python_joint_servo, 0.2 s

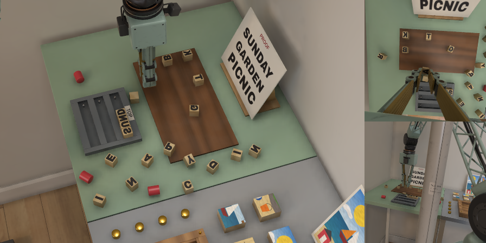R joints -37 37 100 0 43 42, 658 468 86, 1 0 -100, -9 -100 0, 23. Torso joints 16. Camera 397 -495 1274, 20 55 -81, 94 -33 1
arm.servo_j([-0.641, 0.643, 1.746, -0.003, 0.743, 0.738])
arm.gripper.move(0.023)
torso.move(0.016)

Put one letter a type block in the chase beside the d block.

arm.servo_j([-0.652, 0.624, 1.788, -0.002, 0.730, 1.105])
arm.gripper.move(0.012)
